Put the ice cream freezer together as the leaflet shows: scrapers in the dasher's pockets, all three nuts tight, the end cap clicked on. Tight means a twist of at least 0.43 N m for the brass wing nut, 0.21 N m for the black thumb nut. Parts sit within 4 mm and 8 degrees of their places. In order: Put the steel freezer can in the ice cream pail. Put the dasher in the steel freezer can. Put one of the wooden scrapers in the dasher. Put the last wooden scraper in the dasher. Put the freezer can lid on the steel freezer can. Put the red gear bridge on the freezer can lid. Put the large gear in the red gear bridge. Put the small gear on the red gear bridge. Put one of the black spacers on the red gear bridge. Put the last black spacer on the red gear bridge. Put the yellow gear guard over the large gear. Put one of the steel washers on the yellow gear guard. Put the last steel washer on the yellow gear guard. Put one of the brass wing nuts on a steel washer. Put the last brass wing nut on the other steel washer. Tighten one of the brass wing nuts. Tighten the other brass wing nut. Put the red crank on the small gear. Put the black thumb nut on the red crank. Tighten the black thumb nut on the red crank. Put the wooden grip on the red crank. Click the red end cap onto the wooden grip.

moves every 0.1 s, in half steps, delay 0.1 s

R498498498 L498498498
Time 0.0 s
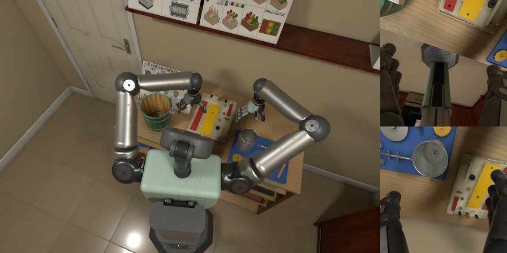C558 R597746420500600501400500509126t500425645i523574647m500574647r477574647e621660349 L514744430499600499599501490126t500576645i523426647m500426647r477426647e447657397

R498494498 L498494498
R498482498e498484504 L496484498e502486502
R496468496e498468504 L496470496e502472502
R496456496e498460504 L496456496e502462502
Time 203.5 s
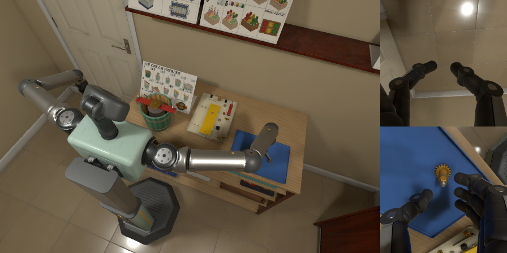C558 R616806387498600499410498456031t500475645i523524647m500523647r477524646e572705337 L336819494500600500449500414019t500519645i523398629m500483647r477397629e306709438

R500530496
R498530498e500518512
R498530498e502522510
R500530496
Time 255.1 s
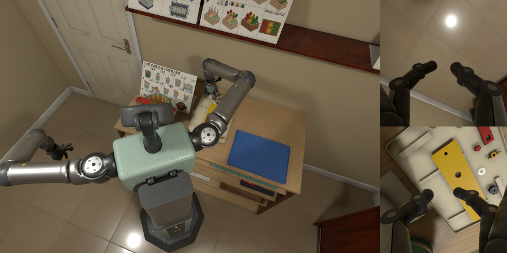C558 R555791500515598511572497430029t500476645i523596635m500522646r477603629e583694434 L316819387499600500517500401019t500519645i523398629m500483647r477397629e330709324

R586538535512456494500e544552469
R584544535512456496500e540552470
R578554535514454496500e536550470
R570560533514456496500
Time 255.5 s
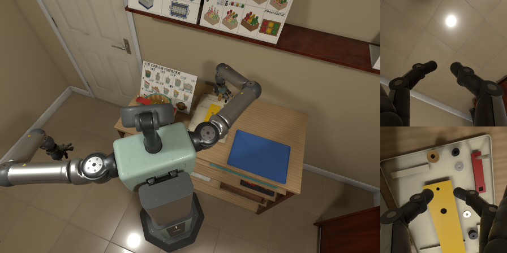C558 R574801509514596523591497458029t500476645i523596635m500522646r477603629e591705428 L316819387499600500517500401019t500519645i523398629m500483647r477397629e330709324

R558566533514458496500
R542564529514464498500
R526546520510474500500
R510524510506486502500
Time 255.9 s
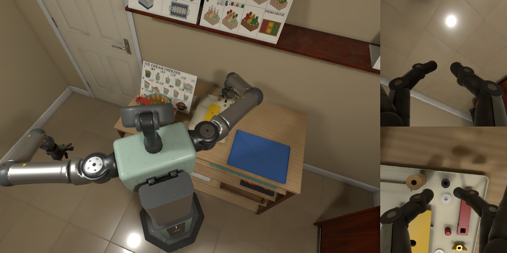C558 R585813516509594534599497483029t500476645i523596635m500522646r477603629e592710427 L316819387499600500517500401019t500519645i523398629m500483647r477397629e330709324

R500508502
R500502498502498500500
hold
hold
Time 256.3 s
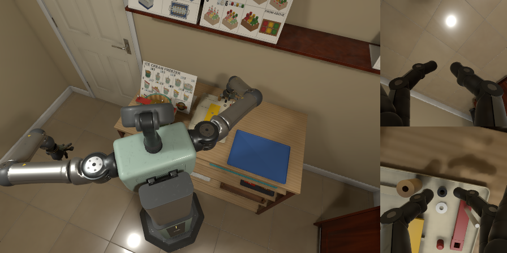C558 R587817517506593537599498490029t500476645i523596635m500522646r477603629e592711427 L316819387499600500517500401019t500519645i523398629m500483647r477397629e330709324

hold
hold
R498498498
hold
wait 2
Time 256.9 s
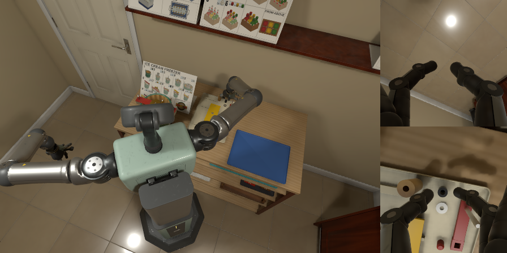C558 R586817517506593537599498490029t500476645i523596635m500522646r477603629e592711427 L316819387499600500517500401019t500519645i523398629m500483647r477397629e330709324

R498508496
R496518496
R498524496
R500522498
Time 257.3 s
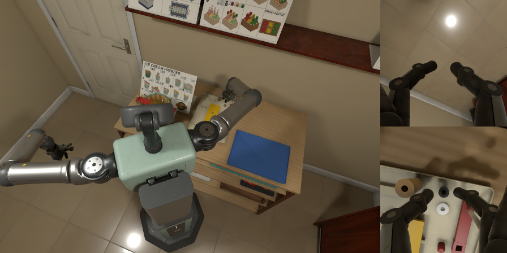C558 R586820517506593537599498490029t500476645i523596635m500522646r477603629e592712427 L316819387499600500517500401019t500519645i523398629m500483647r477397629e330709324

R500522498
R500520496
R500512496
R500502498
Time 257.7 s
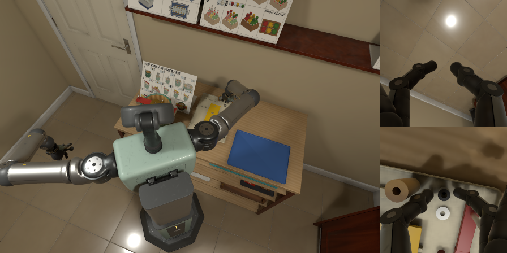C558 R586825517506593537599498490029t500476645i523596635m500522646r477603629e590714429 L316819387499600500517500401019t500519645i523398629m500483647r477397629e330709324

hold
hold
hold
Rt500503500i500507494m500497500
R502498498500502500500t500506500m500493500
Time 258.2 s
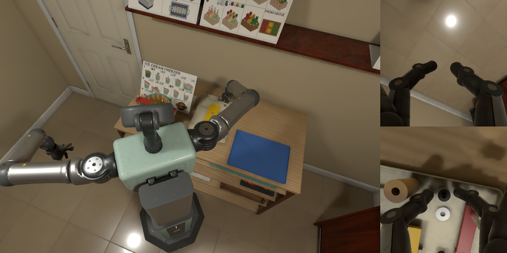C558 R586825517506593537599498490028t500476645i523596635m500522646r477603629e590714429 L316819387499600500517500401019t500519645i523398629m500483647r477397629e330709324

Rt500510500m500490500
R500498498t500502500m500496499r500499501
Rt500506498i500499500m500492497r500496503
Rt500509497i500496504m500487495r500494505
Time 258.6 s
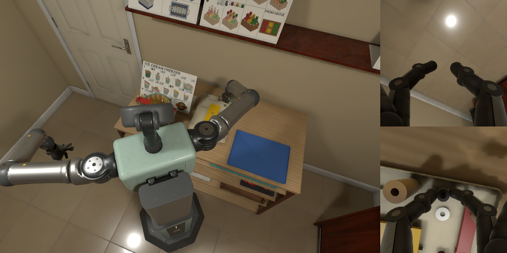C558 R586825517506593537599498489015t500482645i523600631m500515646r477602630e590714429 L316819387499600500517500401019t500519645i523398629m500483647r477397629e330709324

Rt500506498i500493506m500492497r500494505
R500494498i500494505m500493498r500494505
R500490498i500495504r500494505
R500484498i500496503r500493505
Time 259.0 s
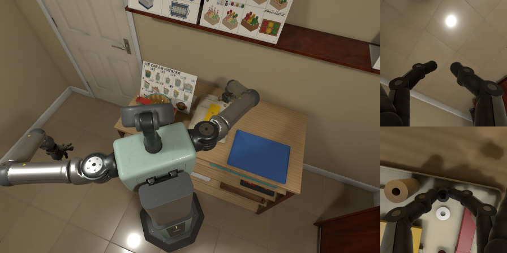C558 R586824517506593537599498489013t500483644i523593638m500514646r477595636e590714429 L316819387499600500517500401019t500519645i523398629m500483647r477397629e330709324

R502476498t500505498i500497502m500492497r500493505
R500466504500496500500m500491497
R496454508500492500500i500498501r500495503
R480430514500488500500i500498501r500497502
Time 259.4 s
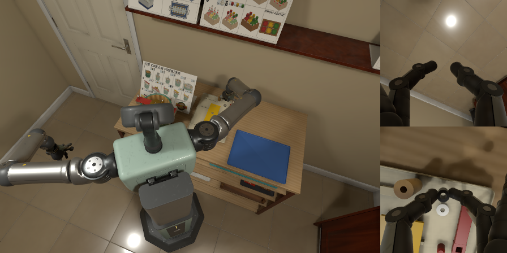C558 R585817518505593537600498492012t500484644i523589640m500514646r477588641e592711427 L316819387499600500517500401019t500519645i523398629m500483647r477397629e330709324

R462410514500484500500t500506498i500497502
R440412511500480500500i500496502m500490496r500498501
R426420503500480500500t500507498m500489496r500499500e494466504
R416430493498482500500i500498501
